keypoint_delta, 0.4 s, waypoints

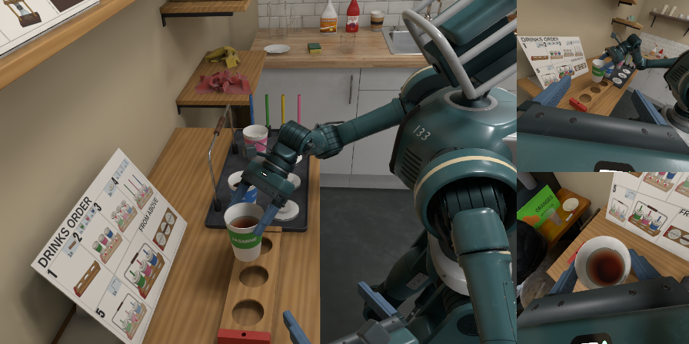R -60 602 699, -56 69 -47, -65 -1 76, 86. L 75 498 383, -37 16 91, 92 0 38, 110. Base. Camera 827, -3 57 82, 100 5 0

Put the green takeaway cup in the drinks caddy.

R496527423512498499508499478 L500500500 B500500500
